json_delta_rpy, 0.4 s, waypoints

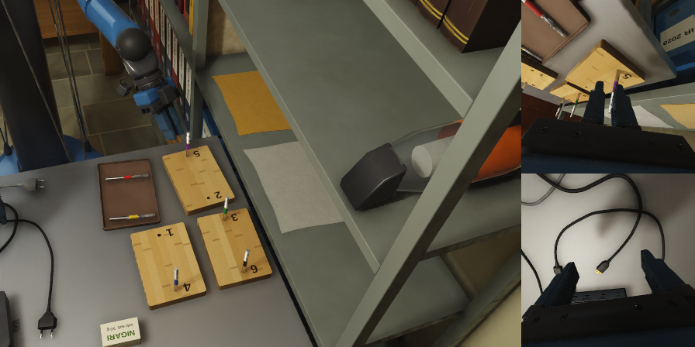R 558 -162 100, 0 0 -100, 0 100 0, 94. L 434 292 89, 55 23 -80, -50 86 -10, 16. Camera 1306 -16 1035, -55 36 -76, 42 90 12

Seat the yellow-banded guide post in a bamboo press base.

{"right": {"position": {"x": 0.4, "y": 0.0, "z": -0.3}}, "left": {"position": {"x": 43.2, "y": -45.7, "z": -0.8}, "rotation": {"roll": -16.4, "pitch": 16.3, "yaw": 9.3}}}
